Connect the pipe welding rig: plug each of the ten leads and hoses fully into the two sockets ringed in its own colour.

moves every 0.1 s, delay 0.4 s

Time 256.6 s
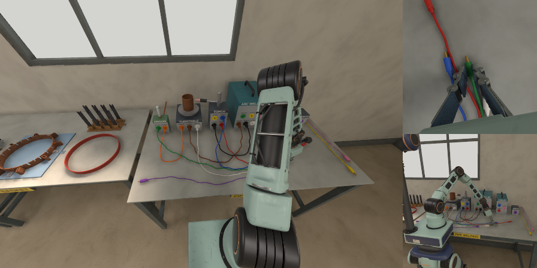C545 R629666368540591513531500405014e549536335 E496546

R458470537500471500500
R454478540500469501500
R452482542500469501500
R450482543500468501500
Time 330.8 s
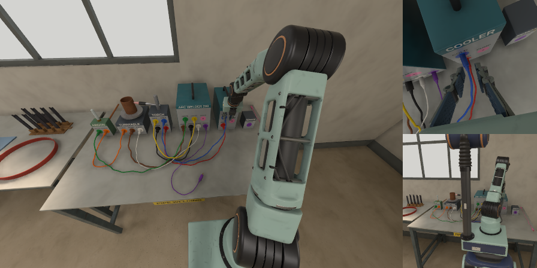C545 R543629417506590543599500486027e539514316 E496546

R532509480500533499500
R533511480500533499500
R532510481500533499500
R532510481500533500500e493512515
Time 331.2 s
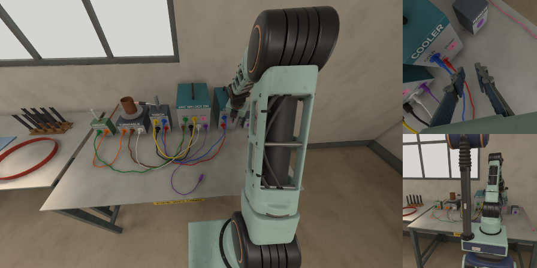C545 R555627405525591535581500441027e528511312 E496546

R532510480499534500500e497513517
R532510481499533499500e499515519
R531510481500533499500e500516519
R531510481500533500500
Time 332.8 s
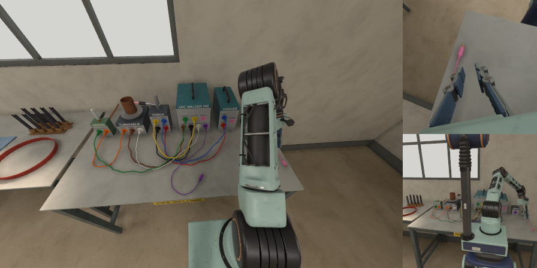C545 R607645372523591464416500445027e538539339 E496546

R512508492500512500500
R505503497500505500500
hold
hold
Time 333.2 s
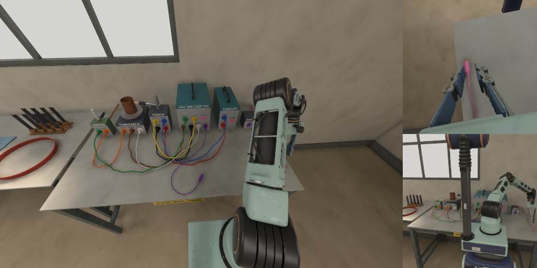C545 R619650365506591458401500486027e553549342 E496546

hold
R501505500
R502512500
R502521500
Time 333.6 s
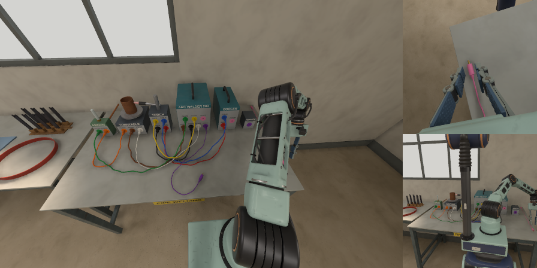C545 R621652363502591458400500493027e557553343 E496546

R502526500
R501524500
R501518500501499499500
R500511500
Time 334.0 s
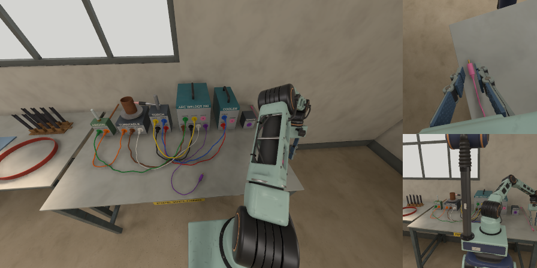C545 R622655363503591458400500493027e558554343 E496546

R500506500500500500500
hold
R500501500
hold
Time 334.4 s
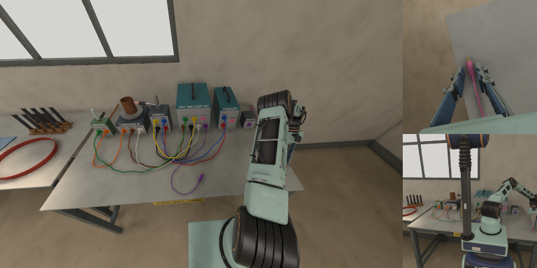C545 R623664363504591458400500492027e559560345 E496546

R500500500500500500474
hold
hold
hold
hold
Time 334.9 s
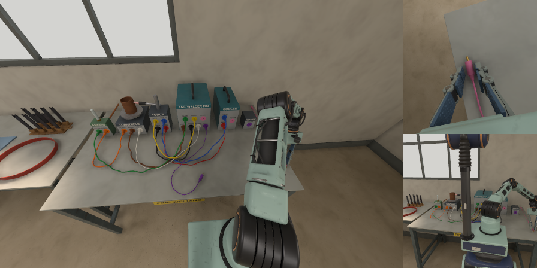C545 R622666363503591458400500493027e560561345 E496546

hold
hold
hold
hold
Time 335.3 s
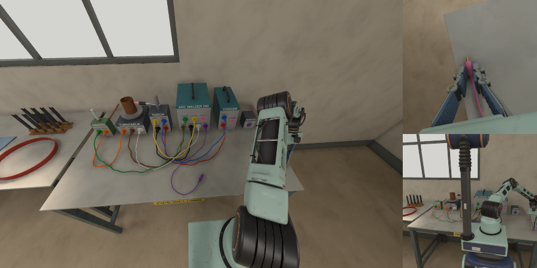C545 R623666363503591458400500493015e560561345 E496546

hold
R499495500500499500500
R496488500500497500500
R489476498500492500500
R482467496500485500500
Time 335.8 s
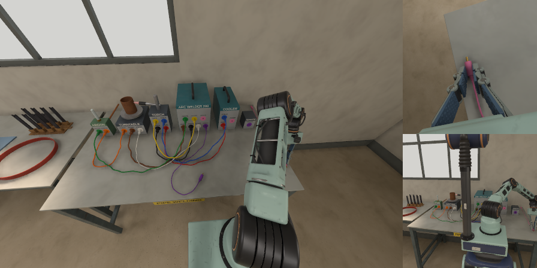C545 R623666363503591458400500493014e560561345 E496546

R473458496500478500500
R466455494499473500500
R460460493499470500500
R456469492499470500500e459452466
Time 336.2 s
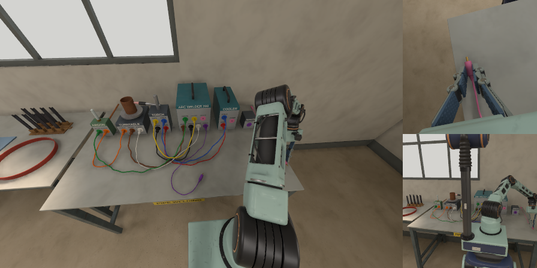C545 R619658363507591459401500484014e556555344 E496546

R453481492499470500500
R451490492499470500500
R448494492499470500500
R448495492499470501500
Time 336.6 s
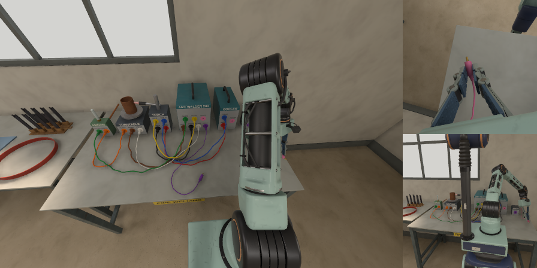C545 R604641360524591466416501445014e537533335 E496546

R449496491499471501500
R448497491499471500500
R447497491499470500500
R449496492499471501500
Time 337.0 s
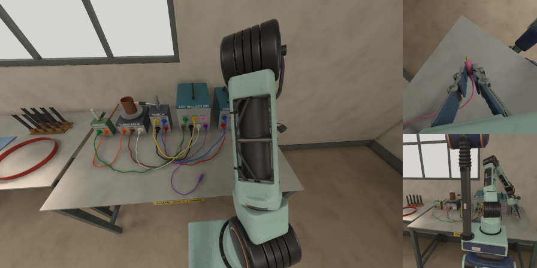C545 R582636357537590479449501414014e521517319 E496546

R449496492499471501500
R448496492499471501500
R447497492500470501500
R448497492500470501500
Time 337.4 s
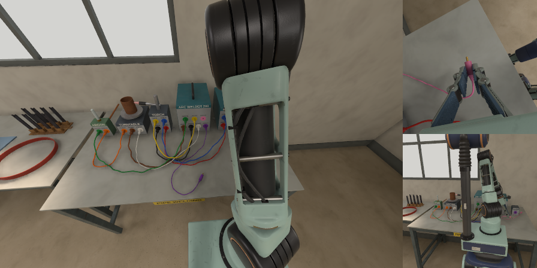C545 R559635353543590497493500400014e513507301 E496546

R448496492499470500500
R448496492499471500500
R447497492499470501500
R449497492499471501500
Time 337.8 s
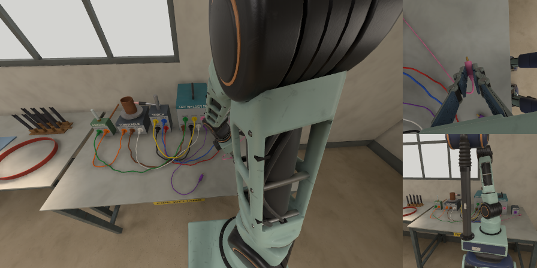C545 R533633349539590519542500409014e515501283 E496546

R453497498500472501500
R460497506500474501500
R472498523499477501500
R485499539499482501500
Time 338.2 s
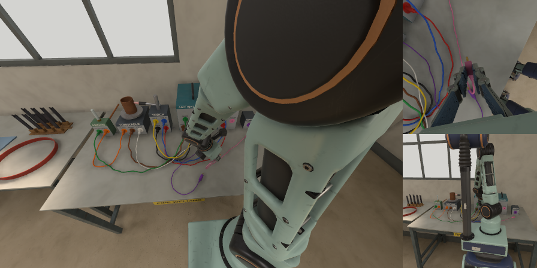C545 R513632346529590531574499432014e517499277 E496546

R497500553500485500500
R504500561501487500500
R507500565501487500500
R508500566500487501500
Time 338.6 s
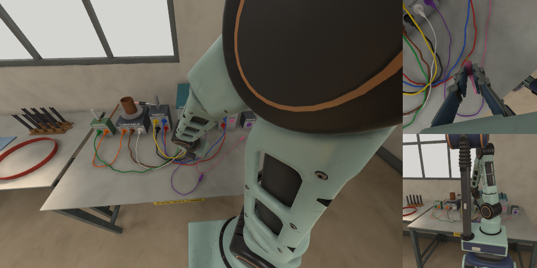C545 R498630352516591539593499464014e517499276 E496546

R508499566500488501500
R507500564501488500500
R506504560501489500500
R505507553501490501500
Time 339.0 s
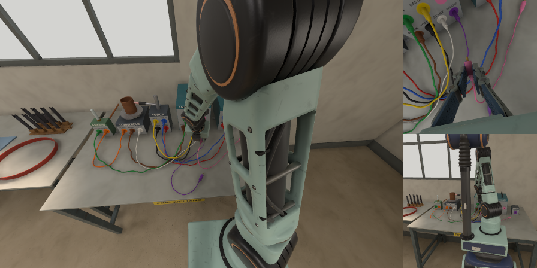C545 R499630378508591541599499483014e512503289 E496546

R503512543501493501500
R500515531501495500500
R499513520501497500500
R499509511
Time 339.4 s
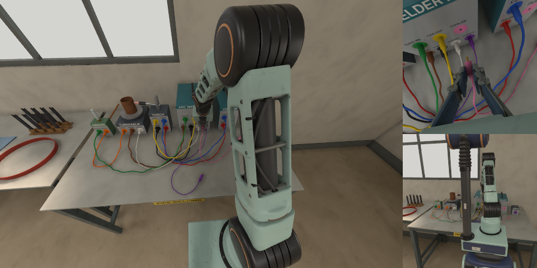C545 R502631405501591541600499500014e517510308 E496546

R500504504
hold
hold
hold
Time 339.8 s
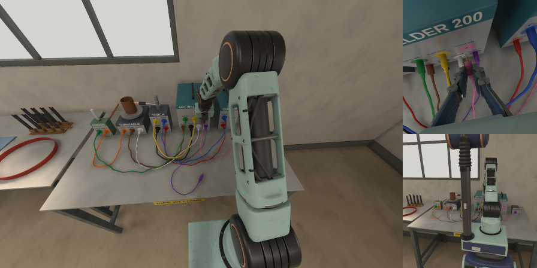C545 R503637417498591542600500506014e521518320 E496546

hold
R502500504501498500500
R503500507
R503501508
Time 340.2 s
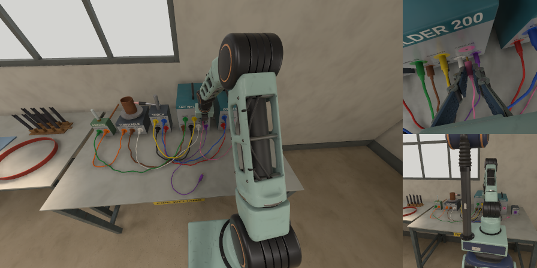C545 R502637417497591542600500506014e521519322 E496546

R500500508500499500500
R499500507
R499500506
R499500507501500500500
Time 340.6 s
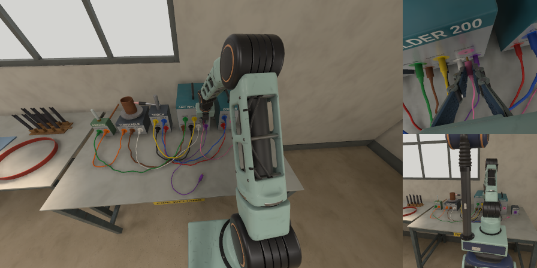C545 R503637419497590543600500508014e522519322 E496546

R499499508
R499499511502500500500
R499498511503500501500
R499497514505500501500
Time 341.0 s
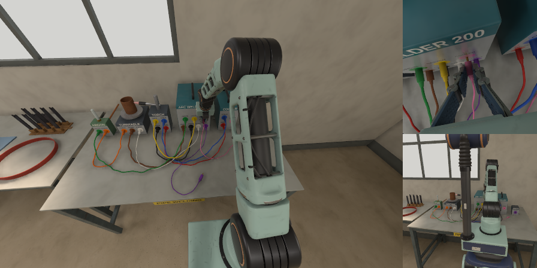C545 R503638422497590543600500509014e522521324 E496546

R498496517506500501500
R498495515
R498495516
R498495516506500501500
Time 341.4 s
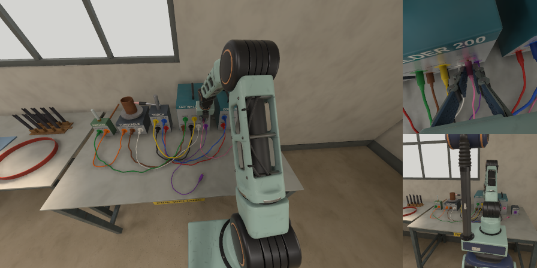C545 R503637425496590544600500509014e522522326 E496546

hold
hold
R499497508502499500500
R500499502499499500512
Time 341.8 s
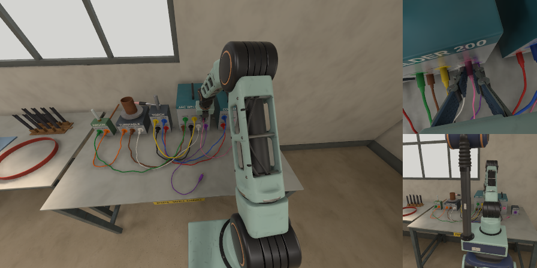C545 R503637426497590544600500508014e522523327 E496546

R500500500
R500502498
hold
R500499499
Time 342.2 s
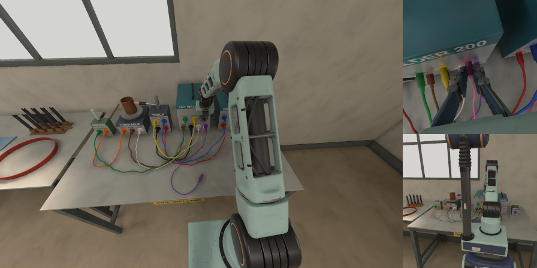C545 R503637425497590543600500509015e522523326 E496546

R500496497
R501491493500501500500
R506483485500503500500
R512477478500506500500
